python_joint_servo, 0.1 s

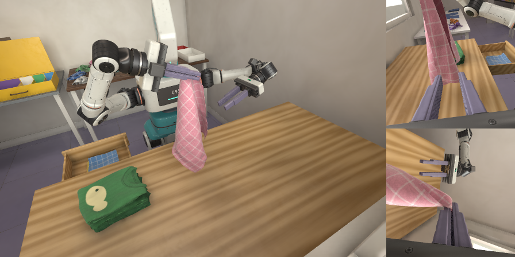R joints 109 31 -54 61 -47 86 -125, 493 -53 1237, 1 93 -38, 0 38 93, 2. L joints 102 65 -81 104 -29 59 -52, 434 102 1057, 5 -93 -36, -100 -6 0, 33. Torso joints 194. Base. Camera 1014 -312 1450, -74 34 -59, 45 89 -6
right.servo_j([1.896, 0.537, -0.948, 1.068, -0.812, 1.506, -2.181])
right.gripper.move(0.002)
left.servo_j([1.780, 1.140, -1.407, 1.820, -0.503, 1.037, -0.909])
left.gripper.move(0.033)
torso.move(0.194)
base.move(0.000, 0.000, 0.000)

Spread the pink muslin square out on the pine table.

right.servo_j([1.898, 0.537, -0.948, 1.067, -0.812, 1.507, -2.181])
right.gripper.move(0.000)
left.servo_j([1.845, 1.125, -1.428, 1.908, -0.550, 0.907, -0.780])
